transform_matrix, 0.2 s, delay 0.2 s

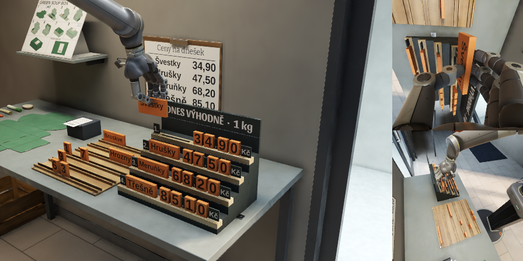R 676 -163 1146, 26 3 -97, 93 25 26, 8, tips 0 1 169, 30 39 178, 0 32 179, -30 37 178. Camera -56 -1275 1517, 61 71 -34, 76 -65 0
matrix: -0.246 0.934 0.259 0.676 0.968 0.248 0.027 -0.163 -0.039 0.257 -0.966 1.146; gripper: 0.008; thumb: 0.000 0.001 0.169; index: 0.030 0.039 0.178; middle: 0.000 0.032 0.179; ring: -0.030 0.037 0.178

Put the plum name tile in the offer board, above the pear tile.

matrix: -0.245 0.921 0.303 0.703 0.968 0.251 0.018 -0.244 -0.060 0.298 -0.953 1.134; gripper: 0.000; thumb: 0.000 0.002 0.168; index: 0.030 0.038 0.178; middle: 0.000 0.029 0.178
